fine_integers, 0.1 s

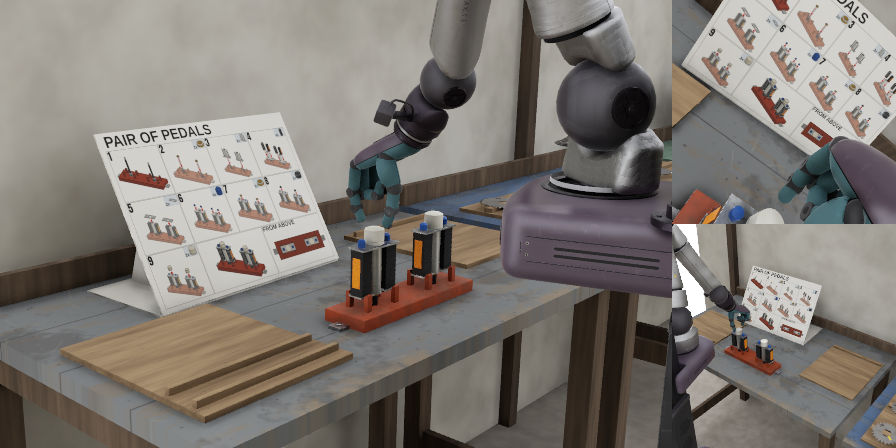R 391 -77 958, 0 0 -100, 95 -31 0, 21, tips 15 22 124, 15 72 125, 6 43 72, -10 40 65, -22 40 57. Base. Camera -82 1117 1261, 40 -89 -24, -91 -41 1
39098,-7674,95811,25418,18421,29,2085,1463,2171,12450,1476,7214,12546,638,4298,7202,-1016,4046,6465,-2196,4021,5736,0,0,0

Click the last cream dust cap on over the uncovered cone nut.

39103,-7664,95841,25412,18426,32,1795,1518,2807,12451,1521,6595,12543,616,4322,7331,-1016,4047,6556,-2166,3960,5868,5,2,0
